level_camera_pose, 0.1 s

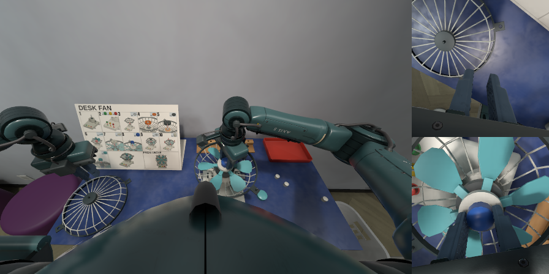R 70 411 256, 0 100 -1, -44 0 90, 31. L -360 397 200, -1 100 -1, 94 1 33, 19. Base. Head 0 48. Camera 1388, 0 74 67, 100 0 0
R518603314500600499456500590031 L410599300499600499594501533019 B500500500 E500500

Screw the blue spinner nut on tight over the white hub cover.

R517603314500600499456500590042
